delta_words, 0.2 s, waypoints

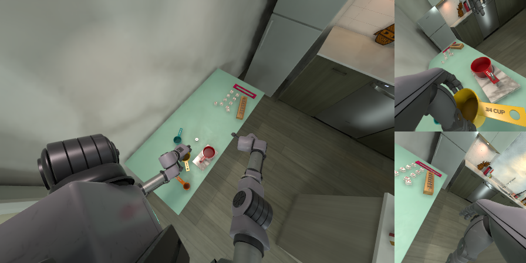R 316 823 282, 0 100 0, 81 0 59, 96, tips 15 -12 123, 26 105 124, 5 106 125, -16 106 122, -40 102 103. L -82 889 217, 0 100 0, -62 0 -79, 71, tips 16 2 124, 24 -84 125, 5 -85 125, -12 -43 56, -28 -40 51. Base. Camera 1030, 0 92 40, 100 0 0

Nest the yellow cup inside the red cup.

R right 0 tipaway 0t500500500 L right 42 up 8 away 9 cw 9 close 15t500479500i499509500m500510499r500501501l500500500 B500500500
